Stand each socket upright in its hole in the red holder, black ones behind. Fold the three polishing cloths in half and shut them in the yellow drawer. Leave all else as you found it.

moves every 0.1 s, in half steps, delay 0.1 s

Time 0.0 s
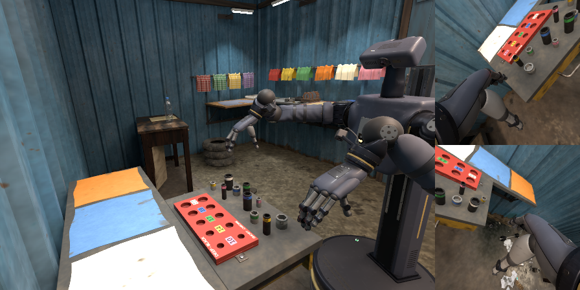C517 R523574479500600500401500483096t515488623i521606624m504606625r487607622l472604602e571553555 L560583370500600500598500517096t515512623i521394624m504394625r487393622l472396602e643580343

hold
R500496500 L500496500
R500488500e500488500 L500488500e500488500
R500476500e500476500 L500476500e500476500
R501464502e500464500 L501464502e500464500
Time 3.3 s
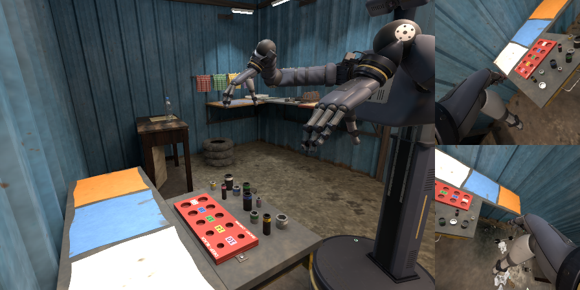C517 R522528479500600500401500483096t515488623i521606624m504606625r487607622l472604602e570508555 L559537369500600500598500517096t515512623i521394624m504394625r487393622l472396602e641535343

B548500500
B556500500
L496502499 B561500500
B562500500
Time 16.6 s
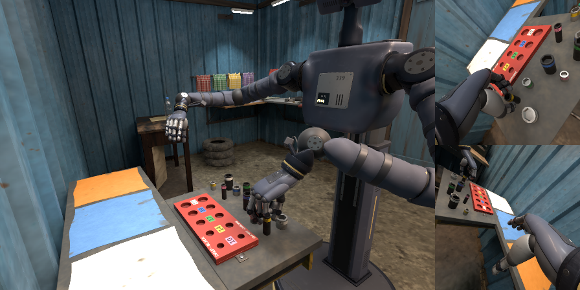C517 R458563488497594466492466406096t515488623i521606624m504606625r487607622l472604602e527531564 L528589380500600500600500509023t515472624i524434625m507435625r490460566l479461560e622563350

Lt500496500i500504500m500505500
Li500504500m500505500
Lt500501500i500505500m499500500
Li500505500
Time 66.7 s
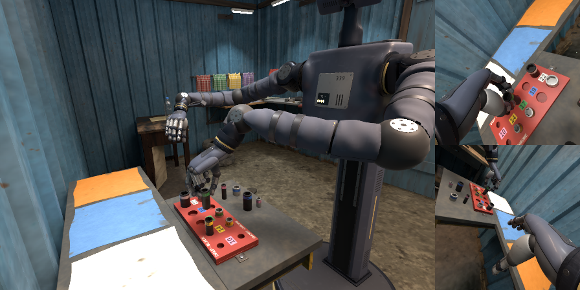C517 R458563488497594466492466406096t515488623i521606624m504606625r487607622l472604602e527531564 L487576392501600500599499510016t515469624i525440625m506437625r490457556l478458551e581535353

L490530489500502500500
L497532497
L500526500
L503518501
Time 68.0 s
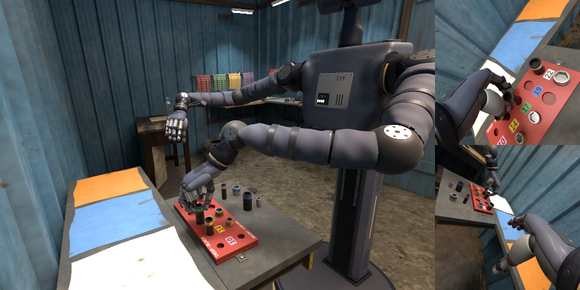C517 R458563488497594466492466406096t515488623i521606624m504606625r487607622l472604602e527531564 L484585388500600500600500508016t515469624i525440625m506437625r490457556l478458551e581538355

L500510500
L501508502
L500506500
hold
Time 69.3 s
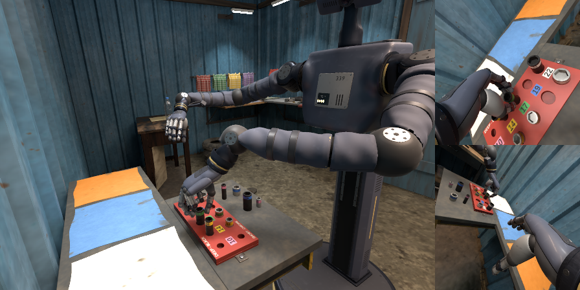C517 R458563488497594466492466406096t515488623i521606624m504606625r487607622l472604602e527531564 L484587388500600500600500508023t515473625i525437626m506433626r490457556l478458551e581539355

Lt500503500r500501505l500501504
Lr500501503l501502504
Lr500499505l500501504
Ll501501504
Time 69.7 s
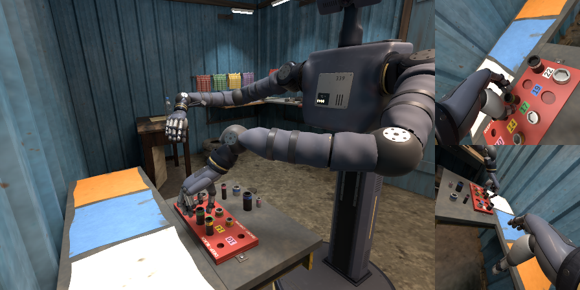C517 R458563488497594466492466406096t515488623i521606624m504606625r487607622l472604602e527531564 L484587388500600500600500508033t515477625i524430626m506429626r490459561l478461555e581539355

Ll500499503
Lr500500502l501500502
Ll500500501
Lr500501501
L500496500r500501501
L500488500
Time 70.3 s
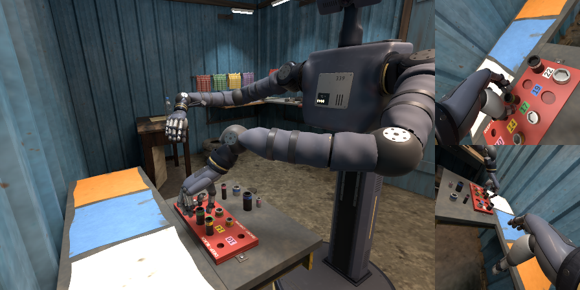C517 R458563488497594466492466406096t515488623i521606624m504606625r487607622l472604602e527531564 L484587388500600500600500508033t515477625i524430626m506429626r490459565l479461560e581539355

L501472502
L501458502
L506456513t500498500i500502500m500502500
L515466533500498500500e495484497
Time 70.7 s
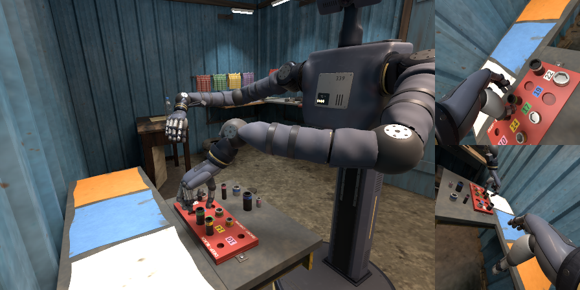C517 R458563488497594466492466406096t515488623i521606624m504606625r487607622l472604602e527531564 L484582389500600500600500508033t515477625i524430626m506429626r490460566l478461560e580537355

L528482558
L536496576498496501500t500499500
L540506588
L541506590500496500500
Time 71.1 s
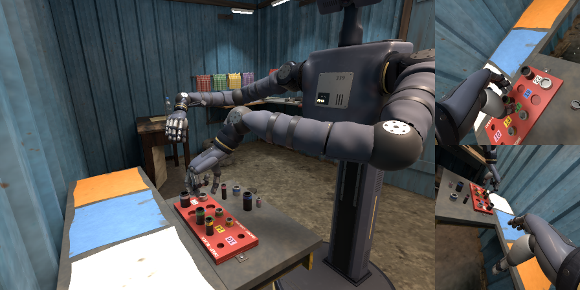C517 R458563488497594466492466406096t515488623i521606624m504606625r487607622l472604602e527531564 L489577399500600500599500510029t515476625i524431626m506431626r490460566l478461560e579536356

L540506588
L541506583500496500500e482514529
L534512571e484512529
L524520551
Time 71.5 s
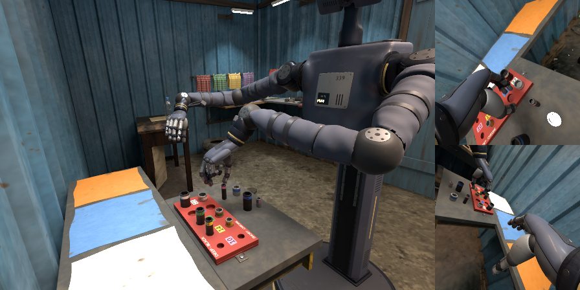C517 R458563488497594466492466406096t515488623i521606624m504606625r487607622l472604602e527531564 L497579418499600500599501513029t515475625i524432626m506431626r490460566l478461560e576541362

L515530531
L507538515
L503538503
L500530500
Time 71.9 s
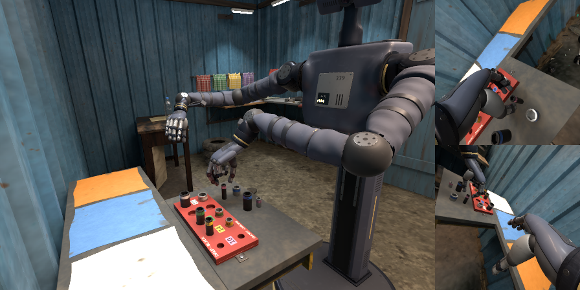C517 R458563488497594466492466406096t515488623i521606624m504606625r487607622l472604602e527531564 L501584426499600500599501513029t515475625i524432626m506431626r490460566l478461560e576544366

L500518500
L500506500
hold
hold
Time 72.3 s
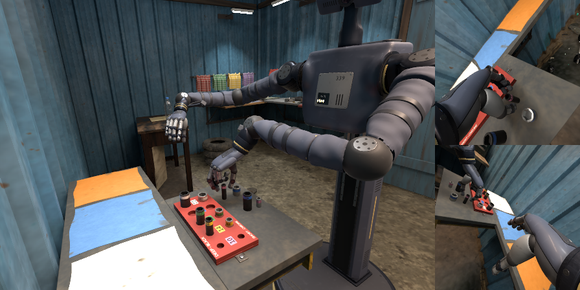C517 R458563488497594466492466406096t515488623i521606624m504606625r487607622l472604602e527531564 L501589426500600500599501513029t515475625i524432626m506431626r490460566l478461560e577546366

Lt500494500i500507500m500506500
hold
Lt500494500i500507500m500506500
Lt500495500i500507500m500506500
Lt500495500i500507500m500506500
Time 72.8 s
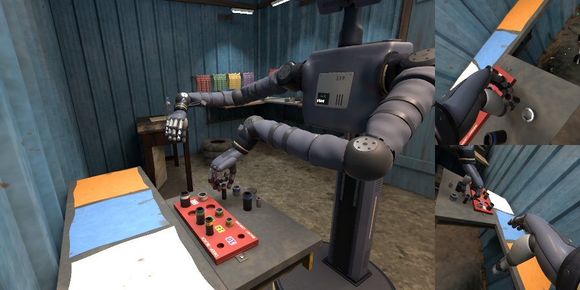C517 R458563488497594466492466406096t515488623i521606624m504606625r487607622l472604602e527531564 L501589426500600500599501513016t515469625i524439626m506437626r490460566l478461560e577546366

Lt500495499i500507499m500506499
Lt500499499i500508499m500506499
Lt500494499i499504499m500502499
Lt501487497i498505498m500504498r500500498l500500498
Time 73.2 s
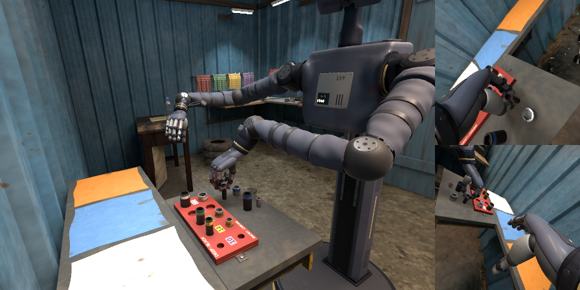C517 R458563488497594466492466406096t515488623i521606624m504606625r487607622l472604602e527531564 L501589426500600500599501513009t515468625i525446626m506443626r490460566l478461560e577546366

Lt502480493i498506497m500506496r500500497l501500497
Lt502481493i498508497m500508496
Lt502481493i498510496m499510495r500500497l501499497
Lt502483494m499511495r500500497
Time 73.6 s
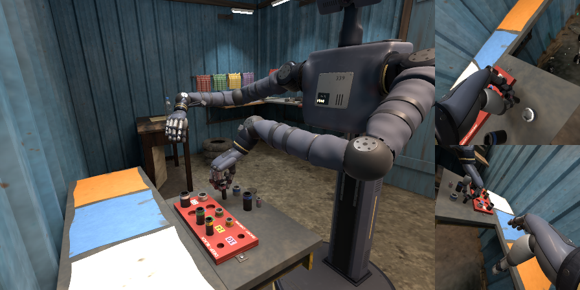C517 R458563488497594466492466406096t515488623i521606624m504606625r487607622l472604602e527531564 L501589426500600500599501513006t515464624i524445626m507441626r490460563l479461557e577546366

Ll501500498
Lr500500497l500500498
L500496500
L500488500r500499497l500500498
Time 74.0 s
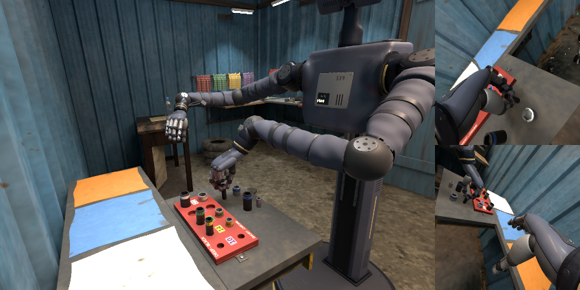C517 R458563488497594466492466406096t515488623i521606624m504606625r487607622l472604602e527531564 L501589426500600500599500513006t515465624i525446625m506442625r490460560l479460554e577546366

L500474500
L500458500l500499498
L500448500r499499498e487474494
L502446499e485470494
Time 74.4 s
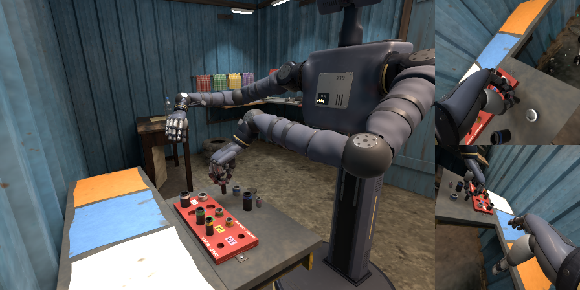C517 R458563488497594466492466406096t515488623i521606624m504606625r487607622l472604602e527531564 L501582426499600500599501513006t515465624i525446625m506442625r491459558l479460552e576544366

L501448491
L499454479r500498499l500499499
L497468459
L495486436
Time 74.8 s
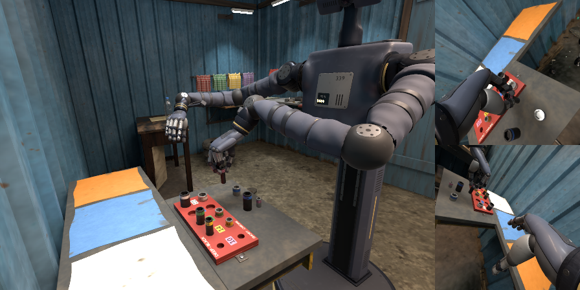C517 R458563488497594466492466406096t515488623i521606624m504606625r487607622l472604602e527531564 L501572423499600500599501513006t515465624i525446625m506442625r490458556l478459551e574539363

L494496420
L496500413502502499500
L496500413
L494500413500502500500e538486458
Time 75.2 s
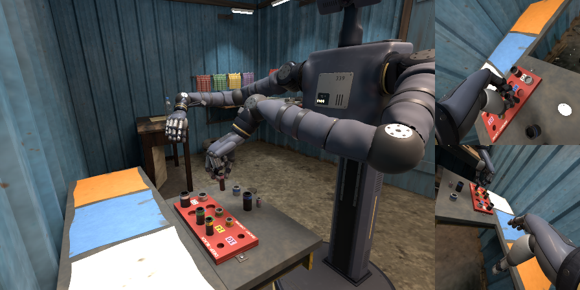C517 R458563488497594466492466406096t515488623i521606624m504606625r487607622l472604602e527531564 L500571406500600500599500513006t515465624i525446625m506442625r490457556l478458550e581537355

L495498415e535484461
L494498413500502500500e535486465
L494500413500502500500e534490470
L494500413500502500500
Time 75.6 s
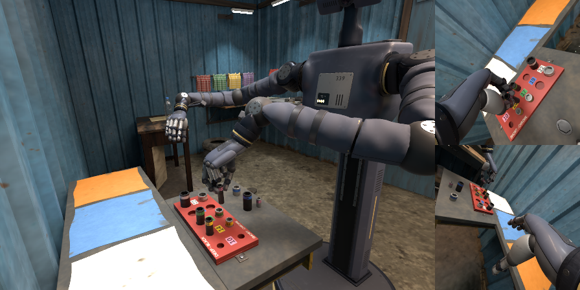C517 R458563488497594466492466406096t515488623i521606624m504606625r487607622l472604602e527531564 L498571388500600500599500511006t515465624i525446625m506442625r490457556l478458550e588535346

L495500417500502500500
L497500421500502500500
L497504434
L498512450
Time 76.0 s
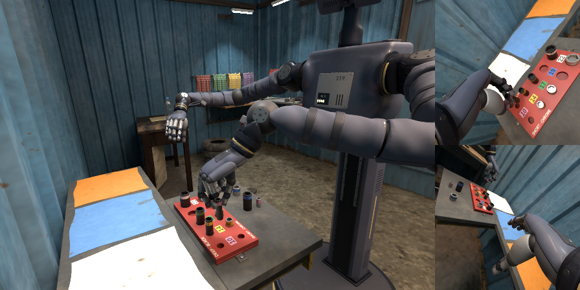C517 R458563488497594466492466406096t515488623i521606624m504606625r487607622l472604602e527531564 L497571370500600500600500510006t515465624i525446625m506442625r490457556l478458550e595533341

L499524471
L500532487
L499536498
L500536500
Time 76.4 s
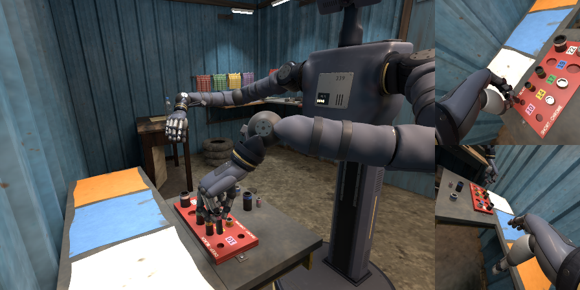C517 R458563488497594466492466406096t515488623i521606624m504606625r487607622l472604602e527531564 L497577365500600500600500510006t515465624i525446625m506442625r490457556l478458550e597534340

L500532500
L500524500
L500516500
L502508499500502500500
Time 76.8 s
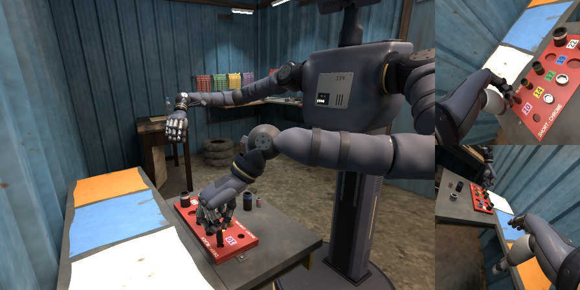C517 R458563488497594466492466406096t515488623i521606624m504606625r487607622l472604602e527531564 L497583365500600500600500510006t515465624i525446625m506442625r490457556l478458550e598537341

hold
L500498500
hold
L500500500
L503502501499500503500
L503504501497500505500
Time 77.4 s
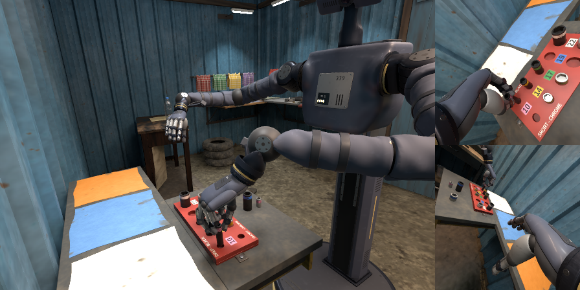C517 R458563488497594466492466406096t515488623i521606624m504606625r487607622l472604602e527531564 L497583365500600500600500509006t515465624i525446625m506442625r490457556l478458550e598538342

L503508501497500505500
L503510501
L503512501499500503500e505498496
L502510499e504502499
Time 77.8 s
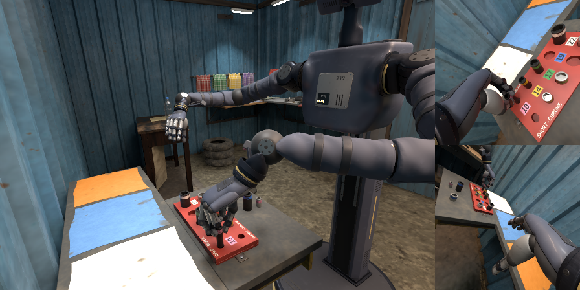C517 R458563488497594466492466406096t515488623i521606624m504606625r487607622l472604602e527531564 L497585365497600499600503509006t515465624i525446625m506442625r490457556l478458550e599539341

L500508500e503504501
Le501502502
hold
hold
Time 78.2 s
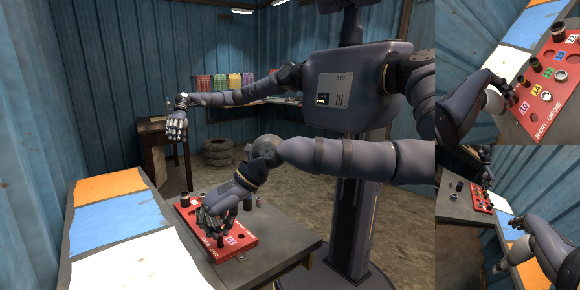C517 R458563488497594466492466406096t515488623i521606624m504606625r487607622l472604602e527531564 L497587365497600498600504509006t515465624i525446625m506442625r490457556l478458550e599539341

hold
Lt502491498i498505499m500506498
L500500500t499500500i500501500m500501500
Lt500501500i500499500m500498500
Lt500502500i500497500m500497500
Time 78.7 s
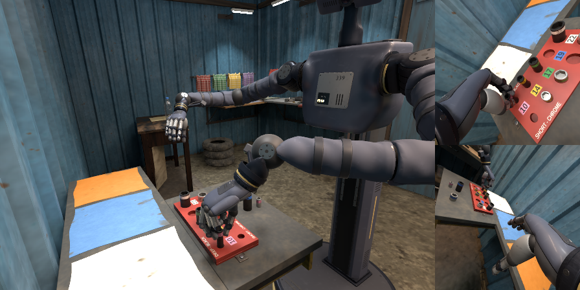C517 R458563488497594466492466406096t515488623i521606624m504606625r487607622l472604602e527531564 L497587365497600498600504509008t515466625i525446626m506441626r490457556l478458550e599539341

Lt500503500i500495500m500496500
Lt500508499i500488500m500492499r500501502l500501501
Lt500506499i500490499m500494499r500504503l501502505
Lt500503500i499493500m500497500r500501505l500501504
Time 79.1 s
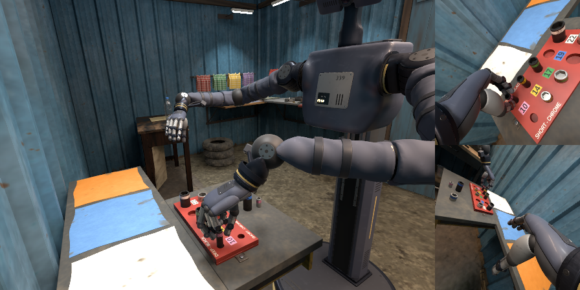C517 R458563488497594466492466406096t515488623i521606624m504606625r487607622l472604602e527531564 L497587365497600498600504509020t515471624i525438626m506435625r490458557l478459551e599539342

Lr500501504l501502504
Lr500499505l500501504
Lr500501505l501501504
Ll500499503
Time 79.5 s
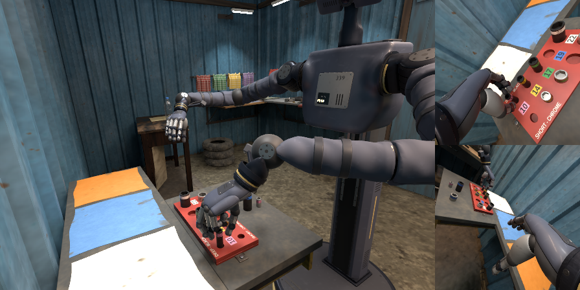C517 R458563488497594466492466406096t515488623i521606624m504606625r487607622l472604602e527531564 L497587365497600498600504509025t515473624i524433626m506433626r490459562l478461557e599539342

Lr500500502l501500502
Lr500500501l500500501
hold
L502496499
L502488499
L500472500
